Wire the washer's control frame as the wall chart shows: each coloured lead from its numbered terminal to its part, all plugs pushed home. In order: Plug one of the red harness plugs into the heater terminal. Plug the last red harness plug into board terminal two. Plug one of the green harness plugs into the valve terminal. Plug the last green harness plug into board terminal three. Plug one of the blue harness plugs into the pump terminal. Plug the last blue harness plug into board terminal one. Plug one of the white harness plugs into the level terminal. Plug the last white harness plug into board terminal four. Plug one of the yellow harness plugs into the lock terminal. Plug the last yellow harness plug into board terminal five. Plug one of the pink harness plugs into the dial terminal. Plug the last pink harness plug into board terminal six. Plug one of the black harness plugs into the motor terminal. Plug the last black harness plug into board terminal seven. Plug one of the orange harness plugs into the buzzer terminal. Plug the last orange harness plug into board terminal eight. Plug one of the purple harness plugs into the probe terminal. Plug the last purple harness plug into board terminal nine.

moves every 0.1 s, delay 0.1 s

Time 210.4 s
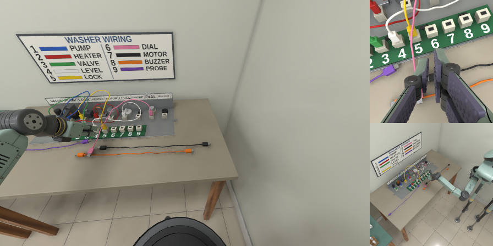C543 R396608351503579562598510483011e410576225 E495542

R491506488466500506500
R490510492465499505500
R488514497466499505500
R488516502466498505500
R488519509467498505500
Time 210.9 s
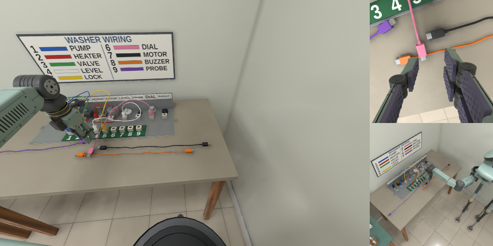C543 R391611345496600508598505479034e411556252 E495542

R489520517470498504500
R491520524475498504500
R495518526482498504500
R497514522488499503500
R498510516493500502500
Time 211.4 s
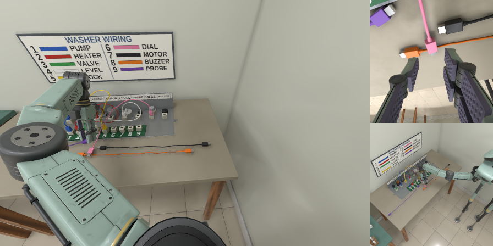C543 R385621354493591460598500481034e424564295 E495542

R499506508
R500502503
hold
hold
hold
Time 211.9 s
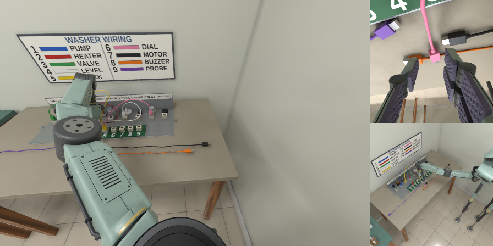C543 R385623358491588454598500482034e431569306 E495542

R499502495503497501494
R499504490506494502500
R498505486508493502500
R499506486508492502500
R500510487507492502500
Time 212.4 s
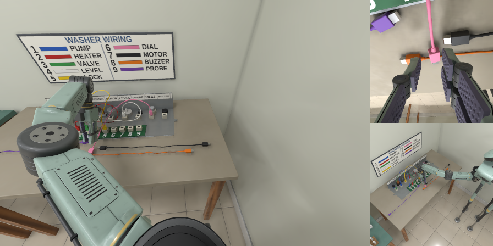C543 R384625354492592461599505490028e424566296 E495542

R500513489506494502500
R499515492504496501500
R499515497
R500512500
R501508500
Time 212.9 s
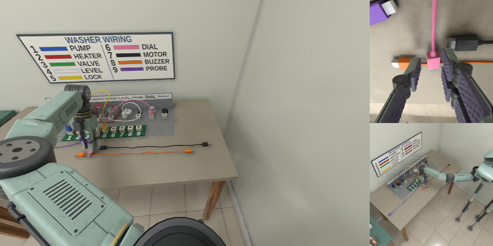C543 R384632350492594467600508498028e418566285 E495542

hold
hold
R500501500500501500472
hold
R500501500500500500500
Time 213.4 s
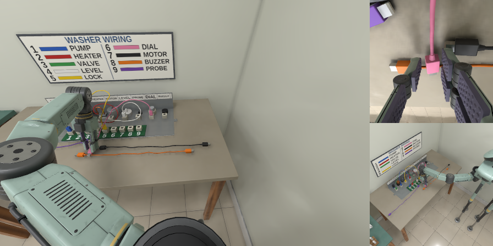C543 R384634350492594467600507497024e417566285 E495542

hold
hold
hold
hold
hold
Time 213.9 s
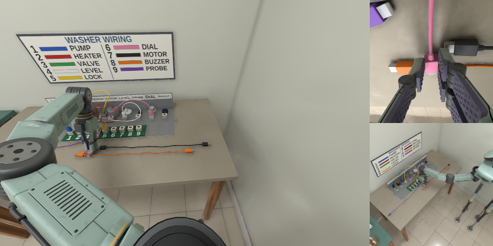C543 R384634350492594467600507498017e417567285 E495542

R501486501505500500500
R502473502512500499500
R503466503522500498500
R505469504530500498500
R507472505535500498500
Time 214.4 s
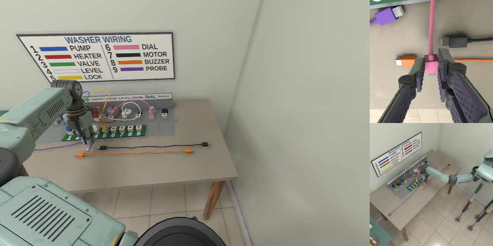C543 R385623351493599489600507499017e414561274 E495542

R509475505537500497500
R511480506536500496500
R514483508536501497500
R519488510537501497500
R522491513536501497500e501552450
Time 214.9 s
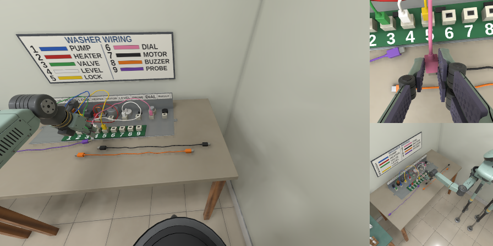C543 R391612355495585552600505502017e410565237 E495542

R521495526535501498500
R516500539530501498500
R509511545520501499500
R501520543510501500500
R498525531504500500500
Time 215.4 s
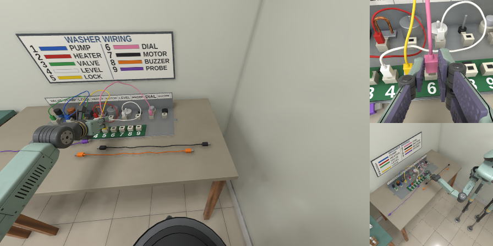C543 R399612372497549587600501502017e409589227 E495542

R499525516502500500500
R500517506
R499507501
hold
hold
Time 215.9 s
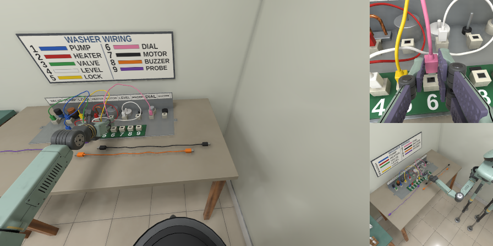C543 R398620379498547588600502502017e409596235 E495542

R499504497498499501500
R499508495497498501500
R499509498498498501500
R500509502
R500509504
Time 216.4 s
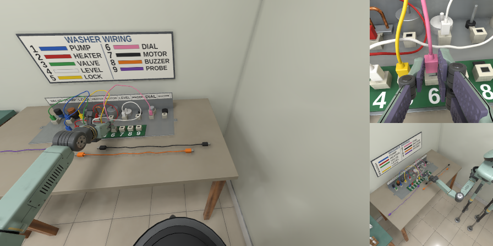C543 R398623378495549587600503504017e409596234 E495542

R500507504
R500506502
R499506500
R499506499
hold
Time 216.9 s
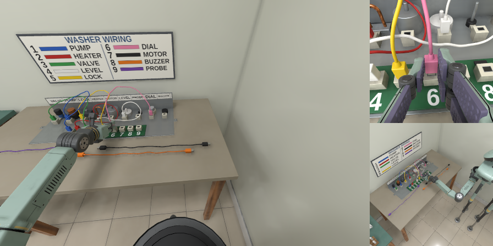C543 R398625379495548587600503504017e409598235 E495542

hold
hold
R499506500
R499509499498500500500
R499512499
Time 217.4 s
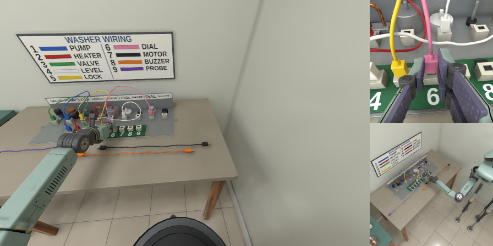C543 R398626379495548588600503504017e409599235 E495542

R499515499496500500500
R499518500
R499520500495499500500
hold
R499516500495500500500
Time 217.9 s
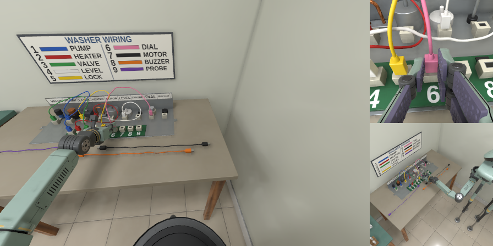C543 R398628379495548587600503504017e409600235 E495542

hold
hold
R499509500497500500500
R499503500498500500512
R499501500
R500498501500500500500
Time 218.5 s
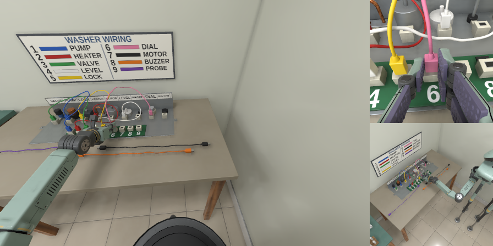C543 R398628378495549587600503504020e409599235 E495542

hold
R500499498
R500491488499500500500
R500481476498500500500
R501465467494500500500
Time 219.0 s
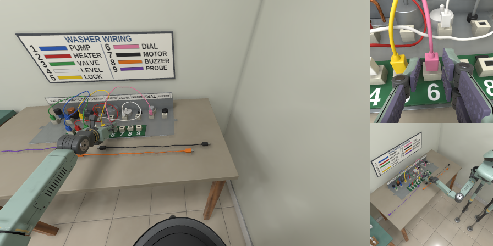C543 R398626376495549587600503504029e410598233 E495542

R501454464490501501500
R503456468483505501500
R504467474477510501500
R507480483475517503500
R510493490475523504500
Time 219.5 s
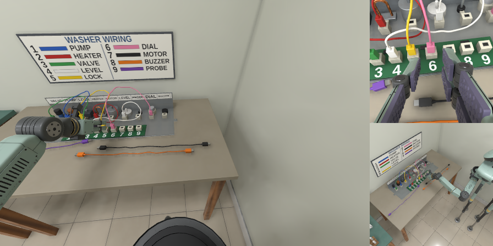C543 R399607360499569573600504497029e410577226 E495542

R511500495475526506500
R510503497476527508500
R509504497477527510500
R508505498479527512500
R508506499480527514500
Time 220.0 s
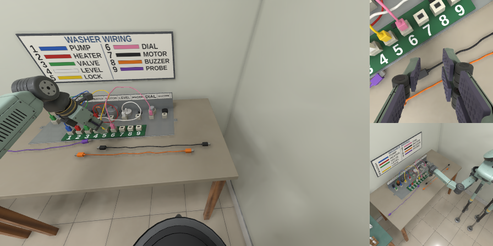C543 R404606356514593533587504452029e409563247 E495542

R508507499482526516500
R507508499484526518500
R505510499485527519500
R503512499487527520500
R501514499489526521500
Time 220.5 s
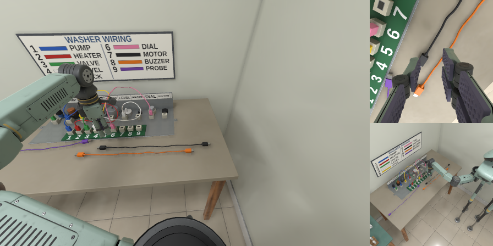C543 R408610355492600498552502415029e414554266 E495542

R498517499492523521500
R496521500495520519500
R493522500497516514500
R492520500498511509500
R495513500
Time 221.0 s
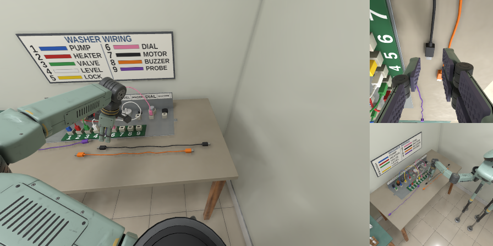C543 R406620355457590494514500401029e417551271 E495542

R499504500
hold
hold
R493505499500501500500
R487511499500502500500
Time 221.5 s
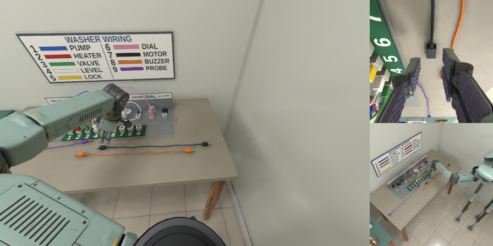C543 R405623355453588495510500400029e416552271 E495542

R485516498500502500500
R487517499500502500500
R491519499
R495518500
R498513500
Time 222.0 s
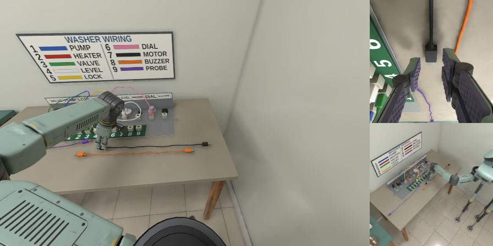C543 R399631354453588496507499400029e414556269 E495542

R500508500
R500504500
hold
hold
R500500500501500500471
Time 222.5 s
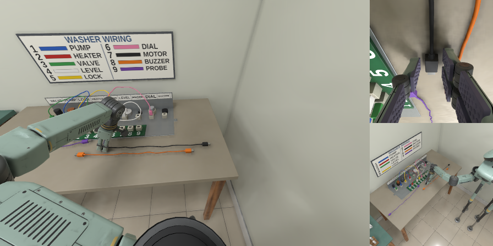C543 R398635354453588497506500400029e414558270 E495542

hold
R500500500500500500500
hold
hold
hold
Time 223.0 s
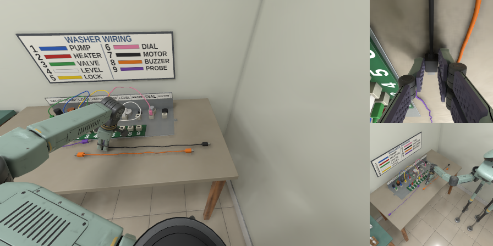C543 R398635354453588497506500400017e414558269 E495542

hold
hold
hold
hold
R501489500500496496500
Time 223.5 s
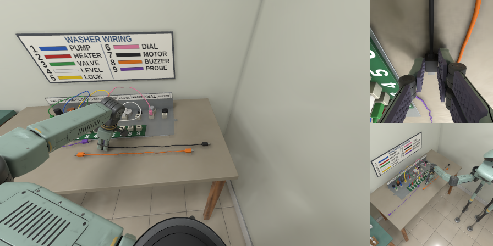C543 R398635354453588497506500400017e414558270 E495542

R500478500501491491500
R499474499503484484500
R500478500504479479500
R500481501506476477500
R500484501508476478500
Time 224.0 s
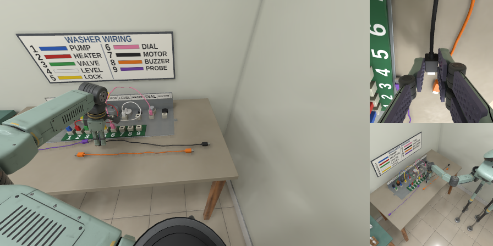C543 R398625354479597493532500405017e413558268 E495542

R499486501511476479500
R499486501513475480500
R499487502514475481500
R498487503516476482500
R496487503517477484500
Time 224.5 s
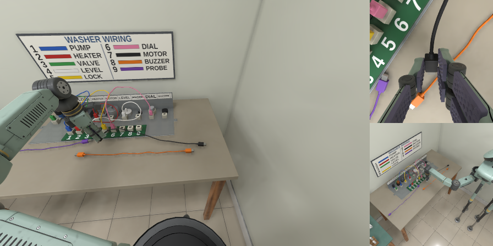C543 R398617355514598515571501430017e410564260 E495542

R495487503519476485500
R494487504521476487500
R493487504521476489500
R491487506522476492500
R489488509523476493500
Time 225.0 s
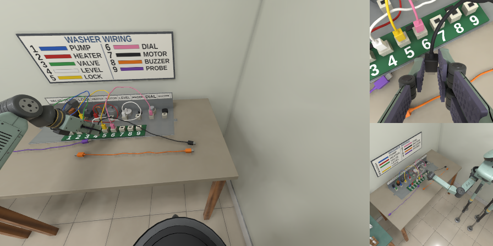C543 R394610357519580557595501468017e408575239 E495542

R488489521523477495500
R487490535521478497500
R490493549516484499500
R492497557511490500500
R494504562507493501500
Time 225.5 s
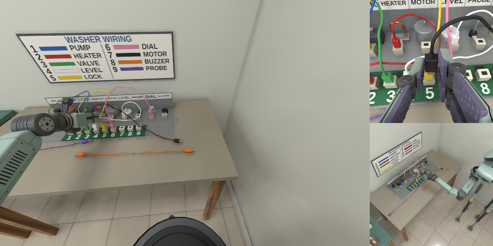C543 R388605374497553585600499504017e408582232 E495542

R495511562504495501500
R496522551502496501500
R497531538502497501500
R498533524
R499527512
